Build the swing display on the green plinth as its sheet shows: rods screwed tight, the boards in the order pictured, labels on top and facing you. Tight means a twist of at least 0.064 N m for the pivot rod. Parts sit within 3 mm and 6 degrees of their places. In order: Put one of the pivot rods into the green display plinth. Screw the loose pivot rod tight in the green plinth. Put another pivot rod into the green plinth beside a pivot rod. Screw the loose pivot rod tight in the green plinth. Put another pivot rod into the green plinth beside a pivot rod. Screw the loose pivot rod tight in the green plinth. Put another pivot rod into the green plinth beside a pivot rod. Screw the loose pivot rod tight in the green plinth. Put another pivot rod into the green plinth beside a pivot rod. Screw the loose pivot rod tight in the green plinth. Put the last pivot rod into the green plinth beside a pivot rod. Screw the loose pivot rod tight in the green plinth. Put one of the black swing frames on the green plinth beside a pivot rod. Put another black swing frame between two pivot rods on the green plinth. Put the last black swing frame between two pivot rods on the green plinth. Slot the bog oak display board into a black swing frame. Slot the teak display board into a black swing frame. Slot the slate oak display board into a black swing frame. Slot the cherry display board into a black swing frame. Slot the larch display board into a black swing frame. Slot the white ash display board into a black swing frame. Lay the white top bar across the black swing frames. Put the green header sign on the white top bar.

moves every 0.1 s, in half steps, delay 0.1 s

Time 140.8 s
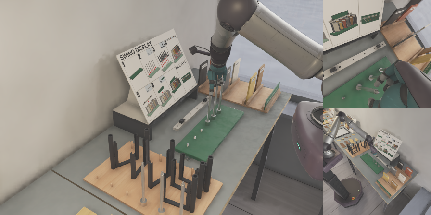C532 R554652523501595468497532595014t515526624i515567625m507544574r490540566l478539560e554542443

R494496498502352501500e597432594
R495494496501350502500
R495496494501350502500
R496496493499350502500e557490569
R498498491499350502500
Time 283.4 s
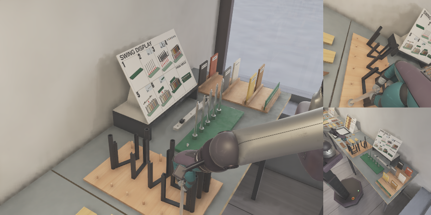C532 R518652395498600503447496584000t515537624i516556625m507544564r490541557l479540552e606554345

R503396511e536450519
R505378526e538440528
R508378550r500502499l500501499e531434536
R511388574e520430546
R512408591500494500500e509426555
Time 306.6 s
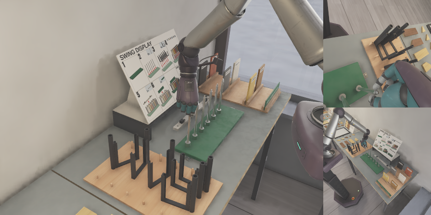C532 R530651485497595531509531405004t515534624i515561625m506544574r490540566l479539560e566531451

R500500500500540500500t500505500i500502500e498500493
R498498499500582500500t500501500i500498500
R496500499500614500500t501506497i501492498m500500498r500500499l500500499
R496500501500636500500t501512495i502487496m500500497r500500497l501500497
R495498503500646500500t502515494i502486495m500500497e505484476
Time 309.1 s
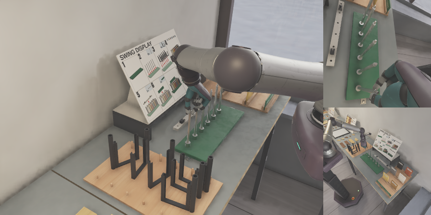C532 R530652485470595494593531521000t515537624i516558625m507545563r490542556l478542551e541571398

R502500494498642499500e482516553
R501498496498624499500
R503498497498594501500
R502498499499556502500
R504498499499526502500
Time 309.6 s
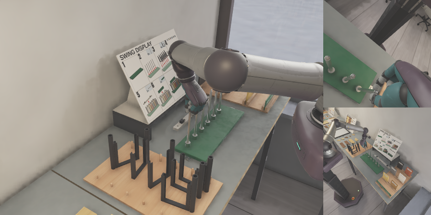C532 R530652485477595519576530442000t514536624i516557624m507545563r490542556l478542551e539572406

hold
hold
Rt505515495i502491496
R502498501500500500500
hold
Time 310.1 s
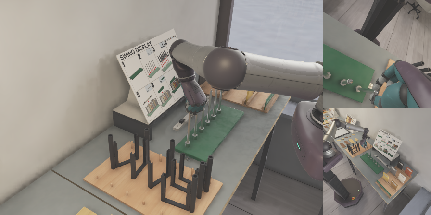C532 R530652485478595521571530437000t515536624i517557624m507545563r490542556l478542551e539572407

Rt505516495i501491497
hold
Rt504514495
R506498502t501506498i500496499
R506498502499500504500t500499500i500500499
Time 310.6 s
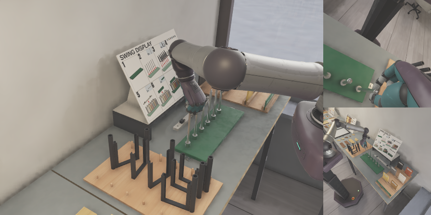C532 R529652485479595521572530437000t515536624i517558625m507545563r490542556l478542551e539573407

Rt500497500i500502500
Rt500496500i500505500
Rt501493500i500508501m500500502r500498502l500499501
Rt501493500i499505501m500499507r500498506l501498505
R502500501t500496500i499503501m500498508l500499504
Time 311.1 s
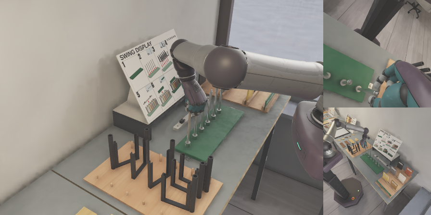C532 R530652485477595521571531437012t515528624i516565625m507545565r490541559l478540553e539572407

Ri499501500m500499507l500499503
R504500501500480500500i499501500m500500505r500500502l500500502
R505500504500454500500m500500502r500500502
R505500506500418500500m499500502r500500502l501500502e506500475
R504500507498390499500r500500502
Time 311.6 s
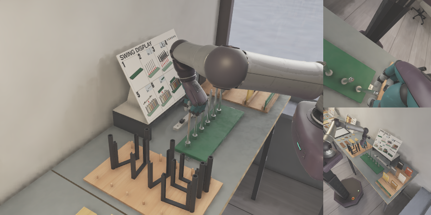C532 R530652485474595516582531453013t515527624i515567625m506543573r490540564l478540557e539571405

R504498507498370499500r500500502l500500502e513492458
R504498507500362500500r500500502
R502498507500358500500e519476456
R500498508500358500500
R498498508500358500500l501499501e523452478
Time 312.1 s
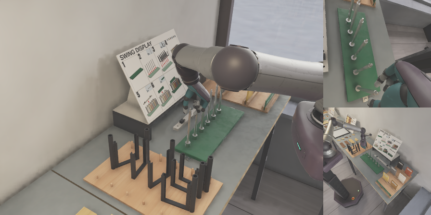C532 R530652485472595487587531540013t515527624i515567625m506543574r490540566l478540559e543567397

R496500507500358500500e525438493
R496500505500358500500e528424510
R496498505502358501500
R495498503501360502500
R495498503501360502500e546382589
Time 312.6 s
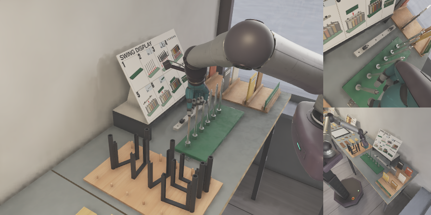C532 R530652486497595469513532594013t515527624i515567625m506543574r490540566l479539560e549550401

R494498500499358502500
R494496500500358500500
R494496498501358502500e567410639
R495494496501358502500
R497496495501358502500
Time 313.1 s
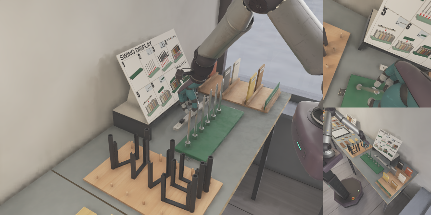C532 R529652485525595479428532562013t515527624i515567625m506543574r490540566l479539560e561530426

R497496495499358502500
R500498494499358502500e532490589
R500496494499358502500
R502498492498358501500
R505498491498358501500t500503500i500498500e502514549
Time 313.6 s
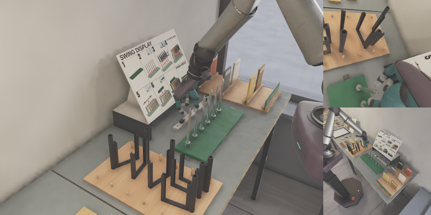C532 R529652485531595510409532473013t515527624i515567625m506543574r490540566l479539560e568527444

R508500494498358501500t500504499i500497499e496518541
R510500495498358501500t500501500i500499500e493520531
R509498497498370499500t500504500i500496500e493518525
R507498496498390499500e491516516
R507498498500424500500t500504500i500495500
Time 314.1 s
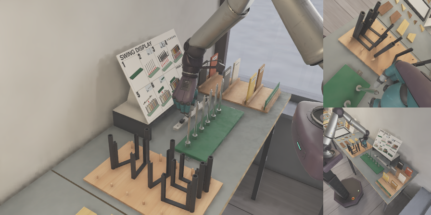C532 R529652485510595529470531410006t515532624i515563625m506543574r490540566l479539560e567530450

R504500499t500504500i500495500
R502500501500502500500t500504500i501495500
R499500502500542500500t500504500i501495500
R497500503500582500500t500501499i500498499
R497500503500612500500t501507498i501492497m500500499r500500498l500501499e505490485
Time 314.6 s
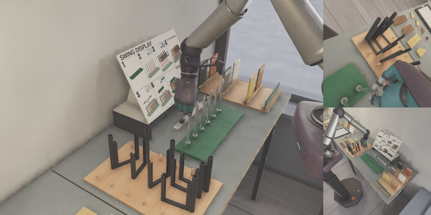C532 R529652485511595529468531410001t515535625i516559626m506543574r490540566l479539560e567530450

R496500505500630500500t502513496i502487495m501500497r500500497l500500497
R496498507500638500500t502515495i502485495r500500497l501500497
R498498508502640501500t502515495m500500497r500500497l501500497e499484460
R500498508502642501500m500500497r500500497e495488448
R502498509502642501500i503485494m500500497r500500497l500500498e487492438
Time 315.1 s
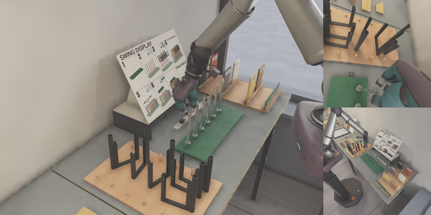C532 R529652485531595508409532474000t514536624i516557625m506544570r490540562l479539556e568527444

R503500509502642501500m500500497r500500497l500500498e480500427
R505500510502640501500e468510413
R508500509502640499500t504515495m500500497r500501497l500501498e454526395
R510500507502642499500e444548375
R511500505501642498500i501486495m500500497l500501498e434572359
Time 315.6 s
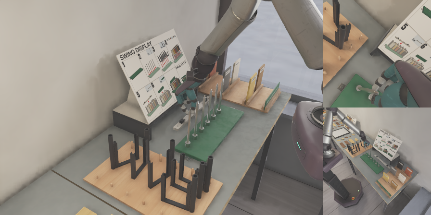C532 R529652486524595479429532563000t515536624i517557625m507544566r490541558l479540553e561530426

R511500503502642499500e431598354
R512500502502642499500m500501498r500501499l500501499e433618361
R513500500501642498500e442626378
R513500500501642498500e451626406
R513500498501642498500r499501499e459620436
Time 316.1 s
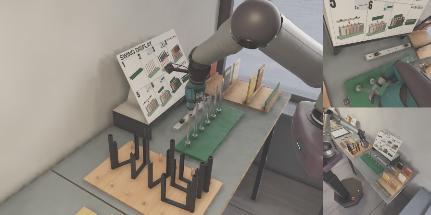C532 R530652486495595469515531594000t515536624i516557625m507545563r490542557l478541551e548551400

R512500495501642498500e467600463
R510500495501642498500e470586487
R508500494500642500500e474566511
R506500493500642500500t502513496i502489496r500501500e474556524
R506500493500642500500t502508498i501495498e476542537
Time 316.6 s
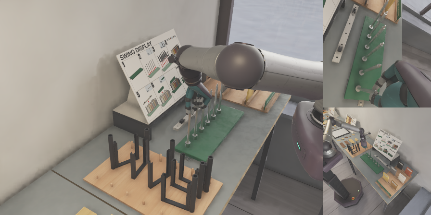C532 R530652485472595488587531538000t514536624i516556625m507545563r490543556l478541551e543568396

R504500493498642499500t504507498e478532546
R502500492498642499500m500500501
R500500494498630499500t505509497i500494498
R499500496500610500500t505511497i500493498
R501500498499576502500t506513496i501492497m500500499e493502529
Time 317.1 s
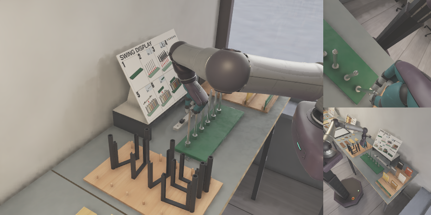C532 R530652485475595516582530451000t513535624i516556625m507545564r490543556l478541551e539572405

R502500501499542502500t506514495i501490496
R501500502499518502500t507516495i502489496
R503498503t507517494i502489496
hold
Rt508516494
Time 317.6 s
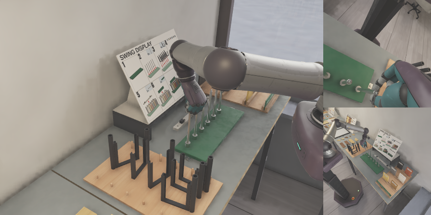C532 R530652485478595520571530437000t513535624i517556625m507545563r490543556l478541551e539573407

Rt505511497i501492498
Rt501502499i500498499
Rt500498500i500501500
Rt501497500i500504500
Rt501494500i499507500m500500501r500500501l500500501
Rt502487500i499515500m500499505r500498503
Rt502490500i499512500m500499504r500499503l501498505
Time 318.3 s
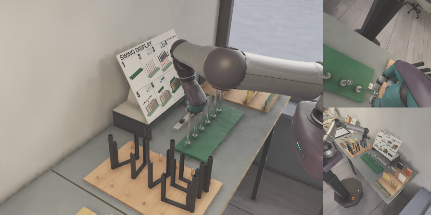C532 R530652485478595521571530437012t513527624i516564625m507544565r490542557l478541552e539572407

Rm500499507r500498506l500499503
Rt501499500m500500506r500499505l501498504
Rm500500506r500500504l501498503
R502500501500498500500r500500502l501499503
R502500501501490496500r500500502
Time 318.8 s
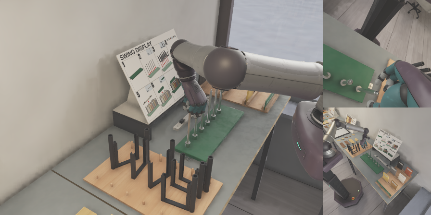C532 R530652485477595521571531437021t515522624i515572625m507543574r490541564l479538558e539572407

R502500501502476492500
R502500501505456485500l500501501
R502502501508436479500e503528461
R500502500514420475500
R500504500518410474500
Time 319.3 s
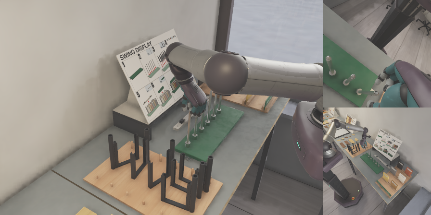C532 R530653485481597518590524464021t515522624i515572625m507543574r490541566l479539559e539576401

R500504500523406473500e523546409
R502506499528404477500
R502506499530404482500
R504506499533404487500
R506508500534406491500e562532389
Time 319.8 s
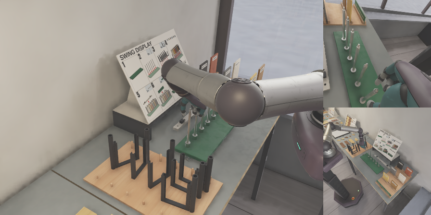C532 R530654485482596524594509532021t515522624i515572625m507543574r490541566l479539559e546583381

R506518500531414495500e557532408
R506548500522442496500
R506580502513468500500
R504606501
R504612501
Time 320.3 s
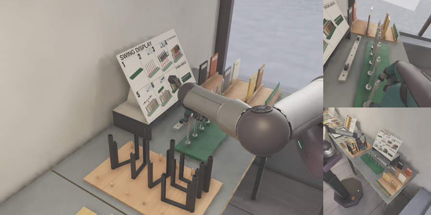C532 R530665485475592529574500567021t515522624i515572625m507543574r490541566l479539559e553592370

R504602499e497568511
R506586502
R504566501
R504544501
R504526501500502500500
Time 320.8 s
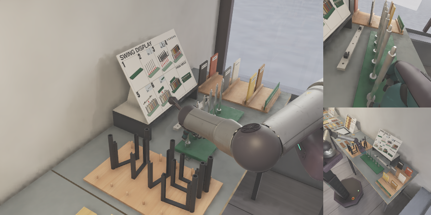C532 R530682485474592529574500567021t515522624i515572625m507543574r490541566l479539559e552603372

hold
hold
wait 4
R501500504
hold
hold
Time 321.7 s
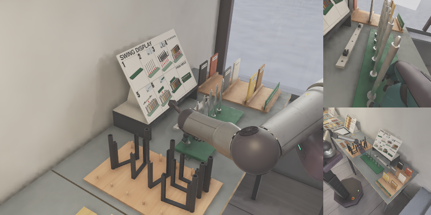C532 R530683485475592529575500567021t515522624i515572625m507543574r490541566l479539559e552604373

hold
hold
R502506501
R501514498
R501522498
R501524498
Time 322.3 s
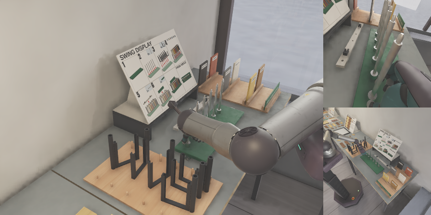C532 R530685485475592529575499567021t515522624i515572625m507543574r490541566l479539559e552605373

R500524500
R502520501
R501514502
hold
hold
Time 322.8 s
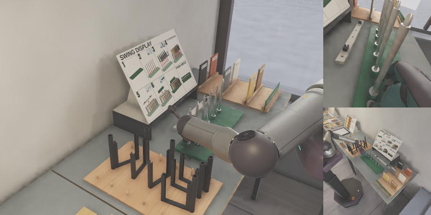C532 R530689485475592529575499567021t515522624i515572625m507543574r490541566l479539559e552607373

Rt500505500i499496500
R502498501
Ri500496500
Rt500504500i500496500
Rt500504500i500496500
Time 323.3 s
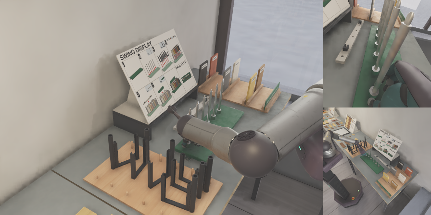C532 R530689485475592529575500567013t515527624i515567625m507543574r490541566l479539559e552607373

Rt500504500i500496500
Rt500504500i500496500
Rt500499500i500496500
Rt500501500i500499500
Rt501509498i501492498m500500499r500500499l500500499
Rt502517495i503485495m500500497r500500497l500500497
Rt502522492i503480492l501500497
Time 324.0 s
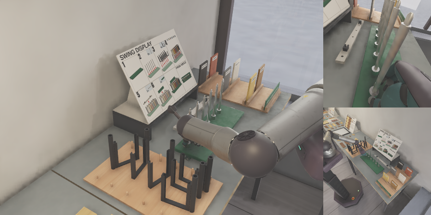C532 R530689485475592529575500567007t515531624i515562625m507543574r490541565l478539559e552607373

Rm500500497r500500497
Rt503521493i504480493m500500497r500500497l501501498
Rm500500497l501501498
Rm500500497r500500497l500500498
Rm500500497l500500498
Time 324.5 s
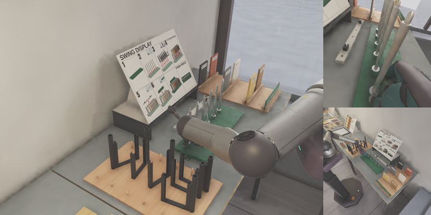C532 R530689484475592529575499567006t515532624i517561625m507544568r490541560l479540554e552607373

Rm500500497r500501497l500500498
hold
Rm500500497r500501498l500501498
hold
R501498502500502500500
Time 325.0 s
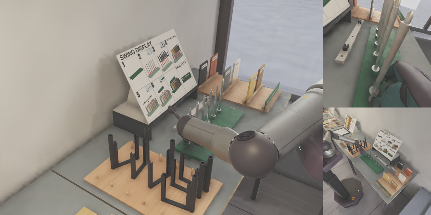C532 R530689484475592529575499567006t515532624i517561625m507544564r490542557l478541551e552607373

R501498502500506500500m500501499r499501499l500501500
R501498502500514500500
R499498502500522500500
R499498502500532500500t504521492r500501500
R499498502500540500500
